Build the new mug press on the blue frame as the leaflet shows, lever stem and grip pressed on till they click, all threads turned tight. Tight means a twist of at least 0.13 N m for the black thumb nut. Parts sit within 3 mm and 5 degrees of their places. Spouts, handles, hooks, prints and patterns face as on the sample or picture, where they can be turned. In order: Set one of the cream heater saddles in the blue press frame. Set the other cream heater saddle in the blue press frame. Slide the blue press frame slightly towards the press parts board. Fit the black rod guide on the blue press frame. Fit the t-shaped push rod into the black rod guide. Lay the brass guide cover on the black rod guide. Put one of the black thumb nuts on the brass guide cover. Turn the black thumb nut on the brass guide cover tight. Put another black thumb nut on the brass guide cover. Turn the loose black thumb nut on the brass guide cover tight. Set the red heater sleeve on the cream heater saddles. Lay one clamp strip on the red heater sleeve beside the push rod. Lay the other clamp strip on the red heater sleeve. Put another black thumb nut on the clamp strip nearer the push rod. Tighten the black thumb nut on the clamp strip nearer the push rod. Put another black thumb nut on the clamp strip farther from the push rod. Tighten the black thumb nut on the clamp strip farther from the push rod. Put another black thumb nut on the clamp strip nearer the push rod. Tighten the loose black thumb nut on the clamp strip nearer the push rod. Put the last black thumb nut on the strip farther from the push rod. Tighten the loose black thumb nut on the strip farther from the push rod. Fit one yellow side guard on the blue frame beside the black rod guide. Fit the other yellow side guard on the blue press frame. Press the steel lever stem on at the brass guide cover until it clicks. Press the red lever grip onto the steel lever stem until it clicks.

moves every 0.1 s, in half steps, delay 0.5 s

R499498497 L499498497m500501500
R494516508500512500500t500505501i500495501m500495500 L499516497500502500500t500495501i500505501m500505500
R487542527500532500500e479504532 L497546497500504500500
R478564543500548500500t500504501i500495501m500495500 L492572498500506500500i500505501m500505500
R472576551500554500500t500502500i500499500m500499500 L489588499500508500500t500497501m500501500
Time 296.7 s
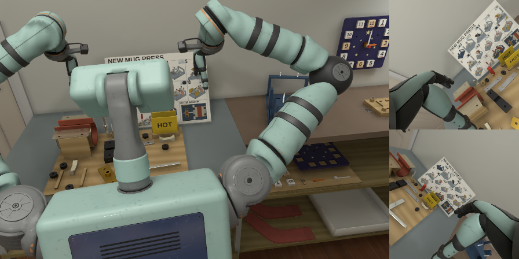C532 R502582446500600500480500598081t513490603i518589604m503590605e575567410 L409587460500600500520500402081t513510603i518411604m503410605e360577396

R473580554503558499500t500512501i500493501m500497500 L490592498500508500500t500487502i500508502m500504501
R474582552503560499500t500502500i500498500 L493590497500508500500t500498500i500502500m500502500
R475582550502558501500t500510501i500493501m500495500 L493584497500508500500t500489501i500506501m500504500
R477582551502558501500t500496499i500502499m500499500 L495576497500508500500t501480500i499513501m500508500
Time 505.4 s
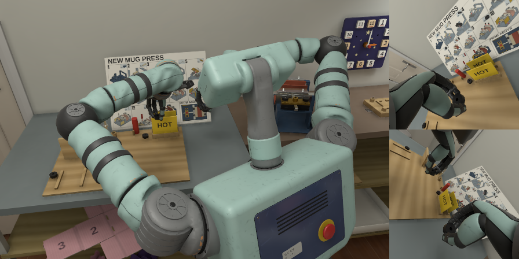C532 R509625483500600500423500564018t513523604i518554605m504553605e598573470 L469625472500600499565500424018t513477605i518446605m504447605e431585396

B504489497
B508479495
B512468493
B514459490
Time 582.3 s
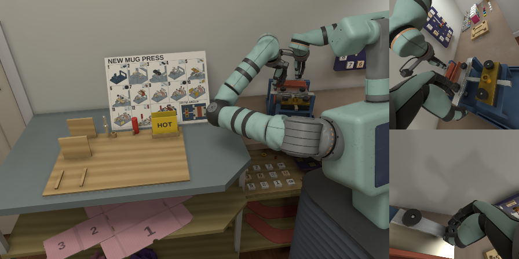C532 R612635571500600500555500584016t511525604i517552605m503555605e669572529 L579625526500600500434500424033t513483604i518437606m503438605e517626475

Rt500498500i500502500m500502500
Rt500498500i500503500m500503500
Rt500494500i500507500m500506500
Rt501492500i500510500m500508500
Rm500506500
hold
Ri501502500m501501500
hold
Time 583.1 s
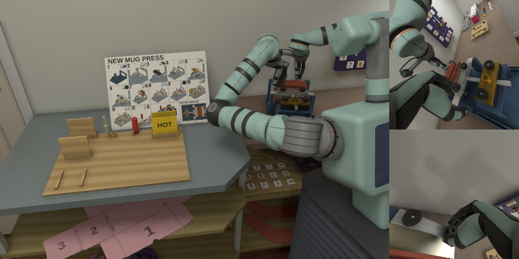C532 R612635571500600500554500584022t511522604i517555605m503557605e668572529 L579625526500600500434500424033t513483604i518437606m503438605e517626475

R503496499503500499500
R510494502513500491500
R516492508522498486500
R507492519518494490500
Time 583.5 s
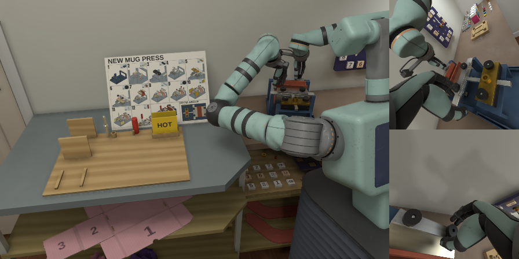C532 R612635571500600500554500584038t512514604i517564605m503565605e668572529 L579625526500600500434500424033t513483604i518437606m503438605e517626475

R496494529506490496500
R500494542501486498500t501504500
R518490548500486500500t500507500
R543490522499486502500t498507500
R552492487502486501500t499503500
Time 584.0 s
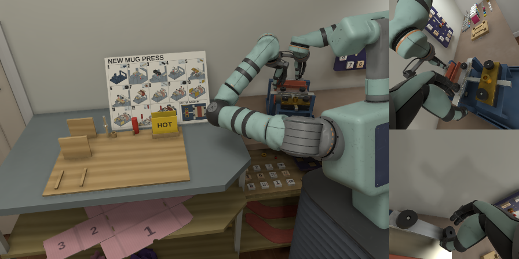C532 R613635572506599509553489584039t512513604i518565605m504565605e667571528 L579625526500600500434500424033t513483604i518437606m503438605e517626475

R523500460502486501500t499500500
R485508451500486500500t500499500
R465506466498486499500
R463500485498486499500t501498500
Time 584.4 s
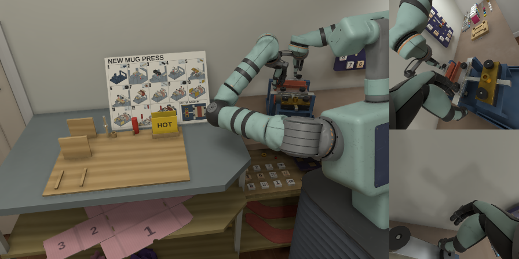C532 R614634581507599512545486588040t514512605i518565605m504565605e669572529 L578625526500600500434500424033t513483604i518437606m503438605e517626475

R466498506500486500500t505498500
R473498525500486500500t507501500
R487494542500486500500t506505500
R503490550502486501500t503507500
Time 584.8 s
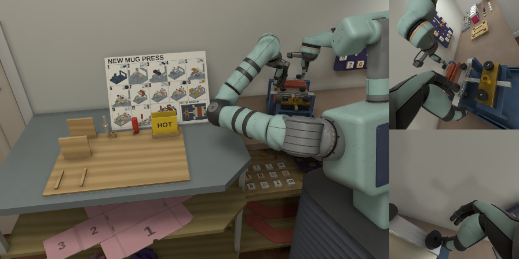C532 R619634575505599513536486592036t511516605i518565605m504565605e677570528 L579625526500600500434500424033t513483604i518437606m503438605e517626475

R532488530501486503500t500507500
R554492498499486502500t498502500
R535500468500486500500
R500506452500486500500t498499500
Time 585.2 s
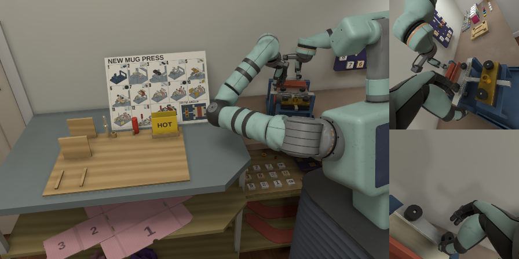C532 R611634575504599513525486596044t513508605i518565605m504565605e674571529 L578625526500600500434500424033t513483604i518437606m503438605e517626475

R475506458500486500500
R465502475500486500500t501497500
R464498497500486500500
R466498515500488500500t507501500
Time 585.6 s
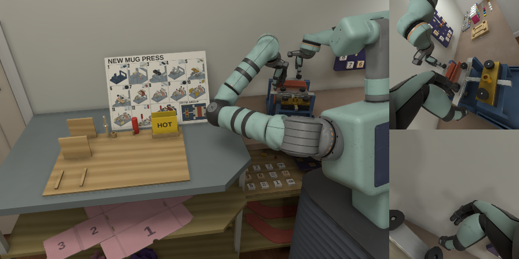C532 R617633581502599513514487598037t515515605i518565605m504565605e682573529 L579625527500600500434500424033t513483604i518437606m503438605e517626475

R474494537500488500500t505504500
R488490550500486500500t503506500
R524490538502486501500t500506500
R551492514502486501500t499502500
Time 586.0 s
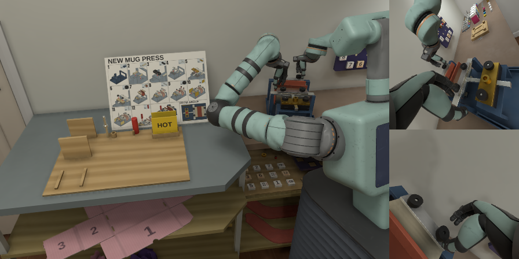C532 R614634573500599514503486599040t507512604i518565605m504565605e684572529 L579625526500600500434500424033t513483604i518437606m503438605e517626475

R540500479502486501500t498500500
R514506451500486500500
R489504453500486500500
R473502468500486500500
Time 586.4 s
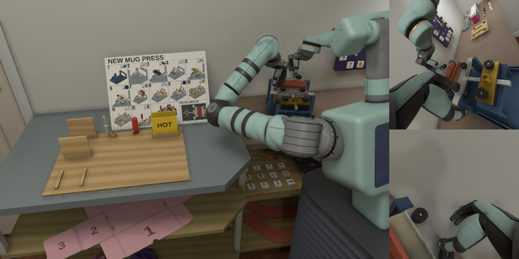C532 R608634580500599513493487599040t515512604i518565605m504565605e681574530 L578625526500600500434500424033t513483604i518437606m503438605e517627475

R465500486498486499500
R463498505498486499500t506502501
R465494528500486500500t505505500
R475490544501488503500t503507500
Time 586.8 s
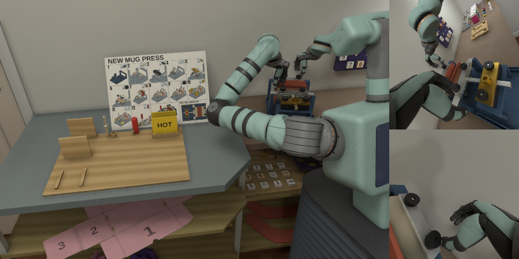C532 R616634577498599514482486597037t512515604i518565605m504565605e691575529 L579625526500600500434500424033t513483604i518437606m503438605e517626475

R511490543501486503500t500508500
R545492527500486500500t499502500
R544498490500486500500t498500500
R525506456502486501500
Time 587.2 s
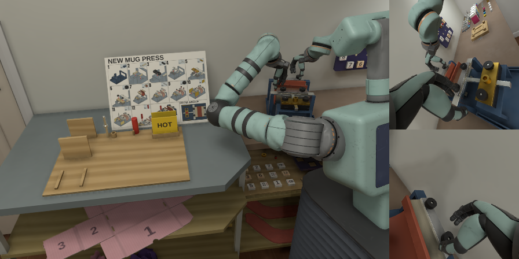C532 R609634574497599513471487595044t512508605i518565605m504565605e689575530 L579625526500600500434500424033t513483604i518437606m503438605e517626475

R500506452500486500500
R483502461498486499500t500498500
R469498477500486500500
R460498495500486500500t506501500
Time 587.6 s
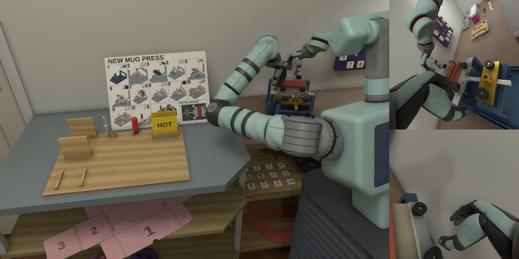C532 R611633582495599512461487591037t515516605i518565605m504565605e692578531 L578625527500600500434500424033t513483604i518437606m503438605e517626475

R457494518500486500500t506504500
R462488535500486500500t503507500
R497490545500486500500t500508500
R535494538501486503500t499504500
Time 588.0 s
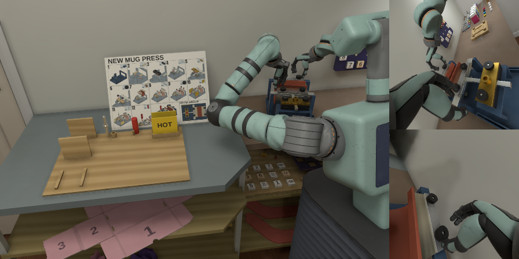C532 R613635574493599512451486586039t508513604i518565605m504565605e698578529 L579625526500600500434500424033t513483604i518437606m503438605e517626475

R554498503501486503500t498501500
R552504469498488499500t498499500e549500485
R523504449489492491500
R497502444481498480500
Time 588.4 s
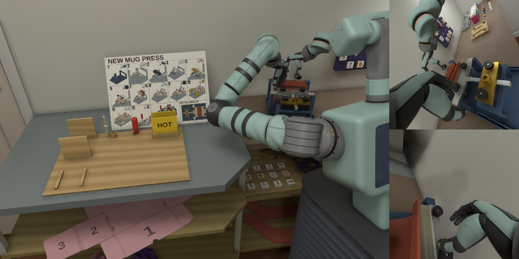C532 R604634576493599511442487580041t515511604i518565605m504565605e692580531 L578625526500600500435500424033t513483604i518437606m503438605e517627475

R488498464485500484500
hold
hold
R503498497
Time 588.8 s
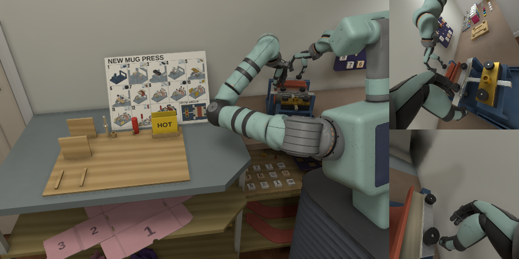C532 R613634578491599510434487574037t514515605i518565605m504565605e701581529 L579625526500600500434500424033t513483604i518437606m503438605e517626475

hold
Rt500503500i500497500m500497500
R499500497t500505500i500495500m500495500
R502502496
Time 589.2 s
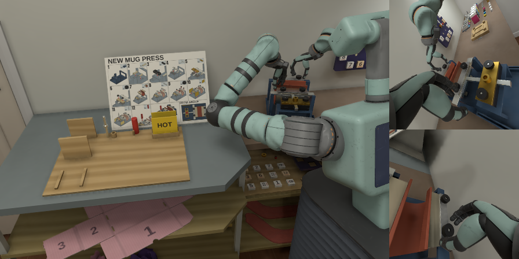C532 R613635571500600500433500574038t513514605i518565605m504565605e698579529 L578625526500600500434500424033t513483604i518437606m503438605e517626475

R502500496t500505500i500495500m500495500
Rt499504500i500495500m500495500
Rt499504500i500495500m500495500
Rt500504500i500495500m500495500
